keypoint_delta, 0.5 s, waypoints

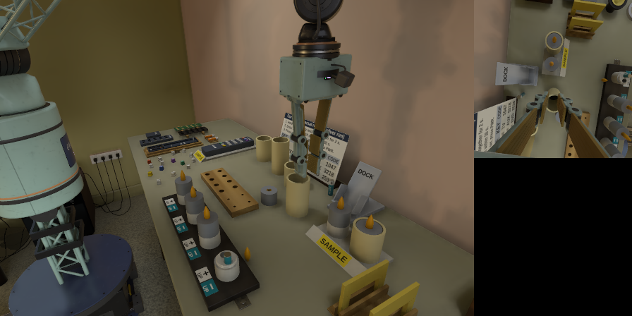R 150 285 557, -1 100 0, -91 -1 -42, 25. Base. Camera 430, -2 42 91, 100 6 0

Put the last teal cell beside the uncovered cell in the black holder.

R577523576499499507506500495 B500500500
